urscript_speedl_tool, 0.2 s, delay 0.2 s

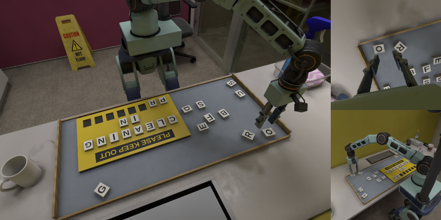R 366 563 437, -1 100 1, -94 -1 -33, 49. Base. Camera 1400, -3 74 67, 100 4 0

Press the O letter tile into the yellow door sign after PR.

speedl(in_tool([0.012, -0.017, 0.046, -0.01, -0.01, 0.07]), a=5)
rq_move(165)
set_base([0.000, 0.000, 0.00])
